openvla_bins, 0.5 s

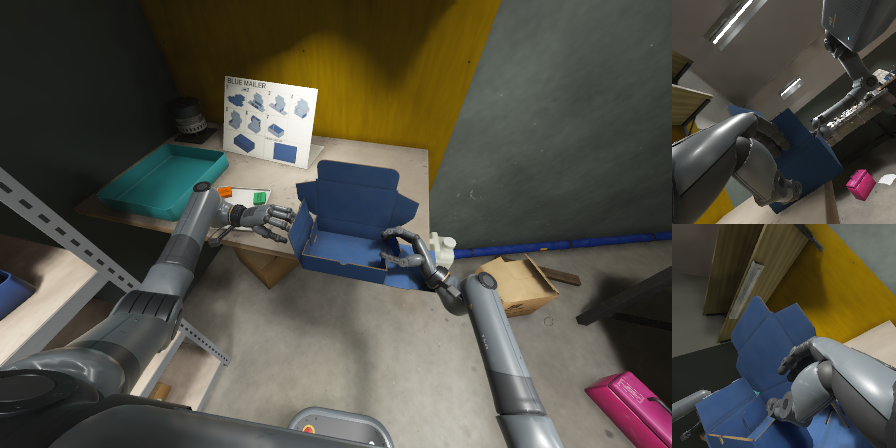R 134 59 656, -98 -11 19, 16 -95 29, 38, tips 20 22 123, 26 76 124, 6 77 125, -15 79 121. L -136 31 694, 78 51 36, -60 45 66, 46, tips 17 -15 124, 26 -78 125, 6 -78 125, -15 -79 121. Base. Head 8 48. Camera 1458, 0 -67 -74

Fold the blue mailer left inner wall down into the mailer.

128 128 128 128 128 128 113 128 128 128 128 128 128 128 128 128 128 128 128 166 118 120 131 123 143 126 128 128 128 128 128 128 128 128 128 128 128 128 128 128 128 128 128
